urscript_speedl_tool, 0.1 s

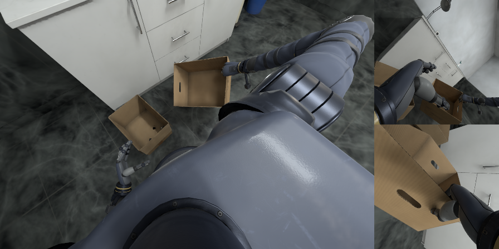R 266 647 612, 18 77 62, -98 19 5, 0, tips 16 37 124, 22 49 125, 5 50 123, -12 49 121, -27 51 109. L -212 546 80, 70 -7 71, 70 24 -67, 96, tips 15 12 123, 21 -106 124, 4 -106 125, -13 -107 122, -28 -104 102. Camera 1096, 0 93 36, 100 0 0

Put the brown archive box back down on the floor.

speedl(in_tool([0.103, -0.079, 0.030, 0.09, 0.37, 0.63]), a=5) # right
rq_move(255) # right
set_thumb([0.000, 0.000, 0.000]) # right
set_index([0.000, 0.000, 0.000]) # right
set_middle([0.001, -0.010, -0.010]) # right
set_ring([-0.009, 0.017, 0.003]) # right
set_little([0.013, -0.001, 0.006]) # right
speedl(in_tool([0.000, 0.000, 0.000, 0.00, 0.00, 0.00]), a=5) # left
rq_move(0) # left
set_thumb([0.000, 0.000, 0.000]) # left
set_index([0.000, 0.000, 0.000]) # left
set_middle([0.000, 0.000, 0.000]) # left
set_ring([0.000, 0.000, 0.000]) # left
set_little([0.000, 0.000, 0.000]) # left
